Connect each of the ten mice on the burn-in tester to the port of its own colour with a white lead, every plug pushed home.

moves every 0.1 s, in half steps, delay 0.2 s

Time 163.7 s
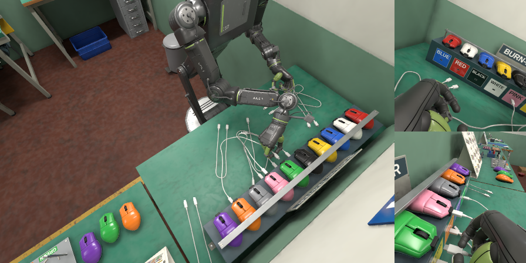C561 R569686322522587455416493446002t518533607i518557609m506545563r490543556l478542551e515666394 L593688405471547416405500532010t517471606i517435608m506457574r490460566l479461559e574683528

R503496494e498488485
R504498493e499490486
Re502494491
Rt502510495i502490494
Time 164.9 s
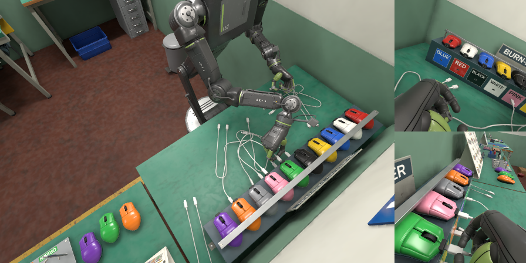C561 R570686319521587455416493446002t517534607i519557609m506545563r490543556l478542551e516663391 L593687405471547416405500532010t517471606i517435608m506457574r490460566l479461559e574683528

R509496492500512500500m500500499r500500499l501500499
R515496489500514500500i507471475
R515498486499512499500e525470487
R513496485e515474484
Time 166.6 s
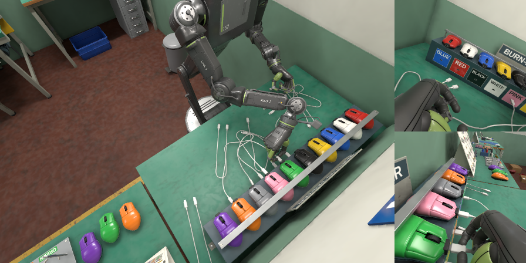C561 R572686318519586453412493453000t514537605i518559610m506545562r490543556l478542551e519659389 L593688405471547416405500532010t517471606i517435608m506457574r490460566l479461559e574682528

Rt499495501i499506500
Rt501490501i499508499m500499505r500498504l500498504
Rt503493501i500506498m500498507r500499504l500499503
R497498503i500502499m500498508r500498507l501498506
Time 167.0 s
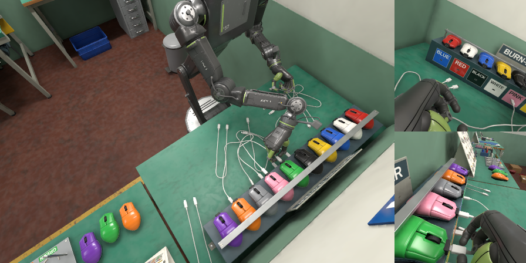C561 R572686318518586453412493453006t513533605i517563610m506545562r490543556l478542551e519659389 L593688405471547416405500532010t517471606i517435608m506457574r490460566l479461559e574682528

R496500504t503500500i500499499m500500506l500499503
R488502511504490493500m500500505r500500504
R480504517506480487500r500500502l500500502
R484502512505486491500m500500502r500500502
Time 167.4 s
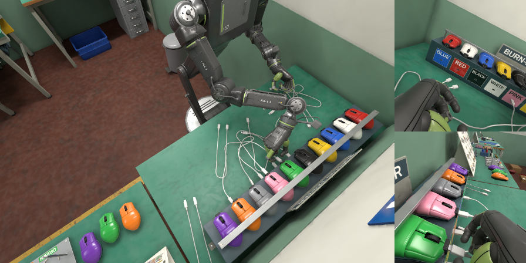C561 R572686319519586454412494452012t517528606i517567608m506543571r490540563l478539556e519660389 L593688405471547416405500532010t517471606i517435608m506457574r490460566l479461559e574682528

R493498505r500500502
Rr500500502l500500502
hold
Rt500499501
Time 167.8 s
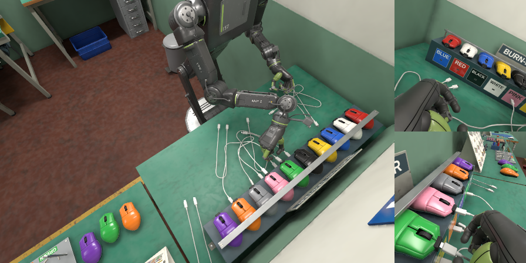C561 R569687321528587458417500445012t517528606i517567608m506543574r490541565l478539558e512665390 L593687405471547416405500532010t517471606i517435608m506457574r490460566l479461559e574682528

hold
R499504501t500501500i500498499l501500500
R500514503t500507497i501493497m500500498r500500498l501500499
R502516504t500505500i500495500m500501500r500499500l501500500
Ri500496501m500500501
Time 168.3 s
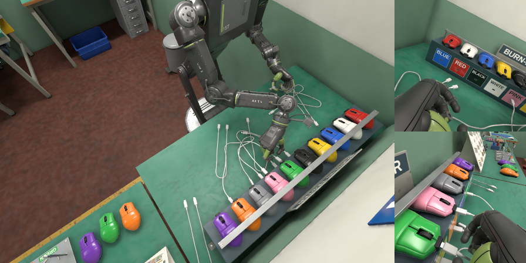C561 R570687321527587458416500445012t517527607i517567608m506543574r490541566l478539559e512665390 L593688405471547416405500532010t517471606i517435608m506457574r490460566l479461559e574682528

Ri500497502r500500501
Rt500501500i500496500
Rt500502500i500495500
Rt500503500i500495500
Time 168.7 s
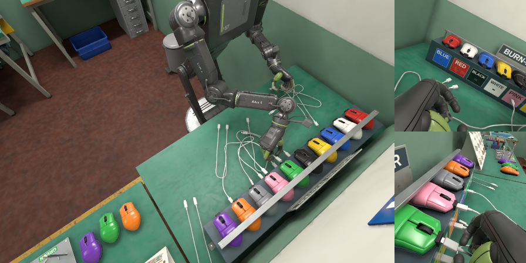C561 R570690321527587458416500445004t517533606i518561608m506543574r490540566l479539559e512665391 L593688405471547416405500532010t517471606i517435608m506457574r490460566l479461559e574682528

Rt500503500i500495500
Rt500503500i501495500
Rt500503500i501495499
R500498500499498499500t500499500i500499499
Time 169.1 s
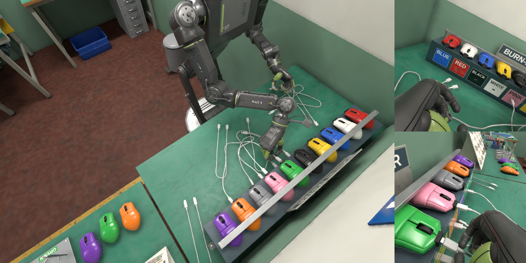C561 R570690321527587458416500445000t517535606i519555608m506543574r490540566l479539559e512665391 L593688405471547416405500532010t517471606i517435608m506457574r490460566l479461559e574682528

Rt501506496i501492495m500500498r500500498l500500499
R500496500500500500500t502513492i503486491m500500497r500500497l500500497
Rt503517490i504483489m500500497
Rm500500497r500500497
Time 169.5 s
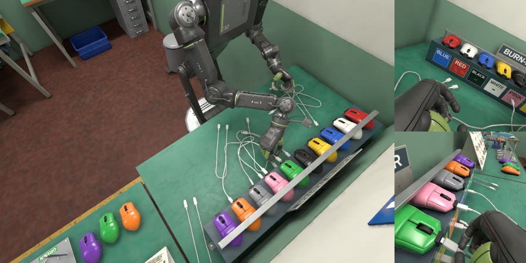C561 R570690321528586458417500444000t517536607i519554608m506543574r490540566l479539559e512666391 L593688405471547416405500532010t517471606i517435608m506457574r490460566l479461559e574682528

R500494500t502516491m500500497r500500497l501501498
R499488501m500500497l501501498
R499484501m500500497r500500497l501501498
R499482501i504484489m500500497r500500497l500500498
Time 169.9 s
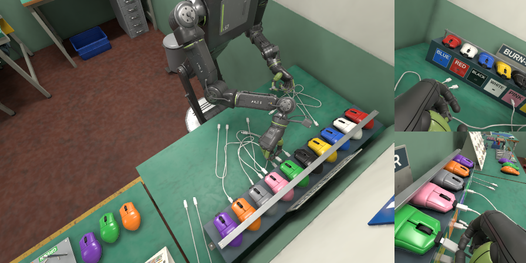C561 R570690321528586458417500445000t518538605i519552608m507543570r490540562l479540556e512666391 L593688405471547416405500532010t517471606i517435608m506457574r490460566l479461559e574682528

R503484497
R508488491499504499500t503516490m500500497r500501497l500500498
R513488485499506499500
R517488481499506499500
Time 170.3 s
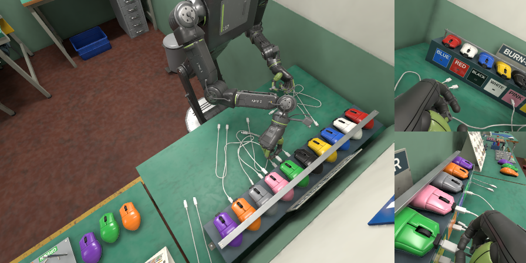C561 R570688321527587459417500445000t517538606i519552608m507543566r491540559l479540554e512665391 L593688405471547416405500532010t517471606i517435608m506457574r490460566l479461559e574682528

R517488478m500501498r499501499l500501499
R517488478
R512492484497498497500
R508492491497496497500t503516490m500501499r500501499l500501499
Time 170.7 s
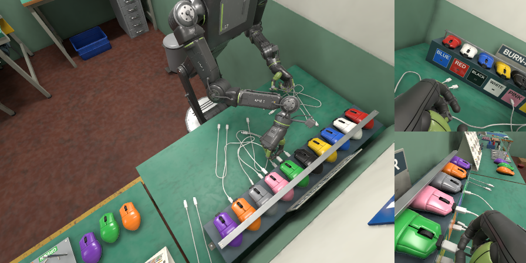C561 R570688321525587458414500448000t517538606i519552608m507543564r490541557l479541552e515663390 L593687406471547416405500533010t517471606i517435608m506457574r490460566l479461559e574682528

R505492494
hold
hold
hold
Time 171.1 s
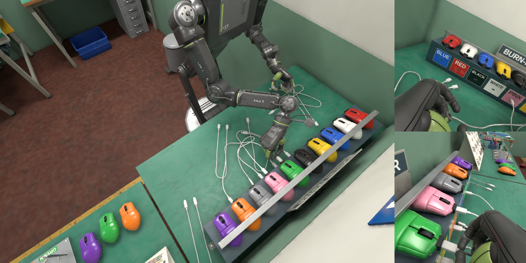C561 R570688321526587458415500447000t517538606i519552608m507545562r490542556l478542551e514664391 L593687405471547416405500532010t517471606i517435608m506457574r490460566l479461559e574682528

R505490494506494500500t503517489i504483487r500501500
R504488496514492499500t503518489i504482487
R507490493511496499500t503518488
R508492491503502500500
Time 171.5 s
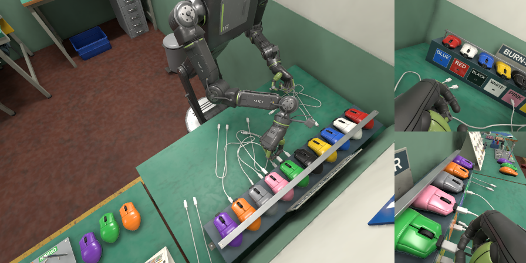C561 R570687321527588462416502445000t517538606i519552608m507545562r490543556l478542551e514664390 L593687405471547416405500532010t517471606i517435608m506457574r490460566l479461559e574682528

R509492490i504482486
R511492488
R512492487499502499500
hold
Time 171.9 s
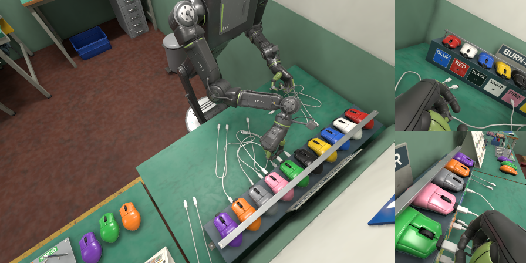C561 R570687321526590465416503446000t517538606i519552608m507545562r490543556l478542551e515662389 L593687405471547416405500532010t517471606i517435608m506457574r490460566l479461559e574682528

R508492491497496497500
R503492497497492497500
hold
hold
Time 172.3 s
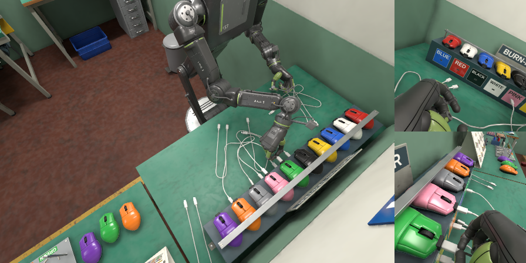C561 R570687321527590465417504445000t517538606i519552608m507545562r490543556l478542551e515662389 L593687405471547416405500532010t517471606i517435608m506457574r490460566l479461559e574682528

hold
R500494500
R497496503e494500495
Rt502512492i503489491m500499503r500499502l500499501
